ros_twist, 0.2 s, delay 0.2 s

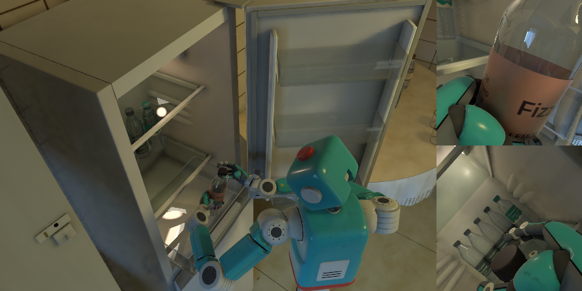R 291 277 1267, -16 95 29, 99 16 0, 45, tips 10 3 82, 15 58 83, 4 58 82, -6 26 44, -14 25 39. L 290 299 1133, 43 -75 -50, -89 -44 -11, 47, tips 9 -2 82, 13 -61 84, 3 -57 84, -8 -59 81, -19 -60 72. Camera -506 291 2143, 73 -1 -69, -8 -99 -7

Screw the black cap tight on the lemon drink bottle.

right_twist: {linear: {x: 0.002, y: 0.004, z: -0.004}, angular: {x: 0.01, y: -0.07, z: 0.25}}
right_gripper: {position: 0.042}
right_thumb: {thumb_x: 0.000, thumb_y: 0.018, thumb_z: 0.000}
right_index: {index_x: 0.000, index_y: -0.013, index_z: 0.000}
right_middle: {middle_x: 0.000, middle_y: -0.013, middle_z: 0.000}
right_ring: {ring_x: 0.000, ring_y: 0.000, ring_z: 0.000}
right_little: {little_x: 0.000, little_y: 0.000, little_z: 0.000}
left_twist: {linear: {x: -0.010, y: -0.001, z: 0.001}, angular: {x: -0.08, y: 0.31, z: -1.10}}
left_gripper: {position: 0.032}
left_thumb: {thumb_x: 0.000, thumb_y: 0.000, thumb_z: 0.000}
left_index: {index_x: 0.000, index_y: 0.000, index_z: 0.000}
left_middle: {middle_x: 0.000, middle_y: 0.000, middle_z: 0.000}
left_ring: {ring_x: 0.000, ring_y: 0.000, ring_z: 0.000}
left_little: {little_x: 0.000, little_y: 0.000, little_z: 0.000}
